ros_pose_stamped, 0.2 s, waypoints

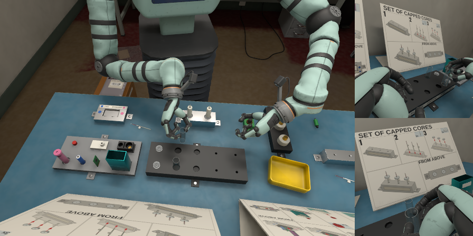R 504 -42 96, 64 48 -60, 60 -80 0, 8, tips 14 23 90, 15 52 91, 5 37 58. L 497 119 107, -42 -71 -56, -86 50 1, 16, tips 14 -19 90, 14 -59 92, 5 -36 62. Camera 818 -95 618, -59 7 -81, 12 99 -1
right_pose: {position: {x: 0.5044, y: -0.0417, z: 0.0964}, orientation: {x: -0.848, y: -0.281, z: -0.425, w: 0.142}}
right_gripper: {position: 0.0081}
right_thumb: {thumb_x: 0.0143, thumb_y: 0.0234, thumb_z: 0.0901}
right_index: {index_x: 0.0149, index_y: 0.0516, index_z: 0.0914}
right_middle: {middle_x: 0.0054, middle_y: 0.0366, middle_z: 0.0584}
left_pose: {position: {x: 0.4975, y: 0.1189, z: 0.1068}, orientation: {x: 0.441, y: -0.766, z: 0.231, w: 0.407}}
left_gripper: {position: 0.0158}
left_thumb: {thumb_x: 0.0140, thumb_y: -0.0194, thumb_z: 0.0904}
left_index: {index_x: 0.0140, index_y: -0.0593, index_z: 0.0917}
left_middle: {middle_x: 0.0055, middle_y: -0.0364, middle_z: 0.0621}

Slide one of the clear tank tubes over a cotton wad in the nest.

right_pose: {position: {x: 0.4725, y: -0.0084, z: 0.1212}, orientation: {x: -0.851, y: -0.270, z: -0.429, w: 0.136}}
right_gripper: {position: 0.0063}
right_thumb: {thumb_x: 0.0143, thumb_y: 0.0245, thumb_z: 0.0900}
right_index: {index_x: 0.0153, index_y: 0.0499, index_z: 0.0904}
right_middle: {middle_x: 0.0053, middle_y: 0.0366, middle_z: 0.0578}
left_pose: {position: {x: 0.4973, y: 0.1194, z: 0.1066}, orientation: {x: 0.441, y: -0.766, z: 0.231, w: 0.407}}
left_gripper: {position: 0.0162}
left_thumb: {thumb_x: 0.0141, thumb_y: -0.0191, thumb_z: 0.0904}
left_index: {index_x: 0.0140, index_y: -0.0593, index_z: 0.0916}
left_middle: {middle_x: 0.0055, middle_y: -0.0364, middle_z: 0.0622}
